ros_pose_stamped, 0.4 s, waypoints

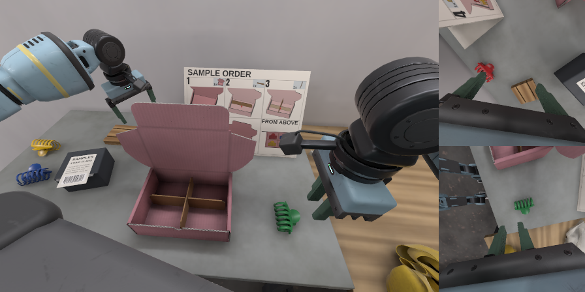R 373 -94 1037, 1 0 -100, 97 24 1, 25. L 569 448 989, 15 1 -99, -86 50 -13, 105. Base. Head 19 46. Camera 179 26 1339, 66 22 -72, 32 -95 0
right_pose: {position: {x: 0.3731, y: -0.0945, z: 1.0371}, orientation: {x: 0.615, y: 0.789, z: 0.004, w: 0.003}}
right_gripper: {position: 0.0253}
left_pose: {position: {x: 0.5688, y: 0.4485, z: 0.9893}, orientation: {x: -0.501, y: 0.862, z: -0.034, w: 0.067}}
left_gripper: {position: 0.1054}
base: {forward: 0.0000, left: 0.0000, turn_left: 0.000}
head: {pan: 0.329, tilt: 0.801}

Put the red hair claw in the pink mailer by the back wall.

right_pose: {position: {x: 0.3735, y: -0.0936, z: 1.0369}, orientation: {x: 0.615, y: 0.789, z: 0.005, w: 0.003}}
left_pose: {position: {x: 0.6664, y: 0.4523, z: 0.9652}, orientation: {x: -0.265, y: 0.954, z: 0.010, w: 0.139}}
base: {forward: -0.0001, left: 0.0001, turn_left: 0.000}
